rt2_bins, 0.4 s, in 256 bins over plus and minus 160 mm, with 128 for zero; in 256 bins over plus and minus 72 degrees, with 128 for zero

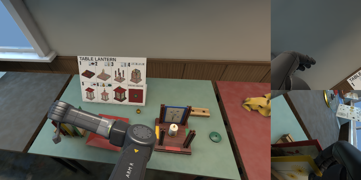R 528 7 149, 48 -13 -87, 25 97 -1, 0, tips 17 42 123, 22 56 124, 4 56 123, -12 63 122, -28 65 109. L 549 64 585, 47 -17 -87, -81 30 -50, 96, tips 15 12 123, 21 -106 124, 4 -106 125, -13 -107 122, -28 -104 102. Base. Camera 101 -330 750, 66 -4 -75, -13 -99 -6

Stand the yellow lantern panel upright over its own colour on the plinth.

0 128 128 137 128 128 128 255 128 131 127 128 128 128 128 128 128 128 128 128 128 128 128 128 128 128 128 128 128 0 128 128 128 128 128 128 128 128 128 128 128 128 128 128 128 128 128 128
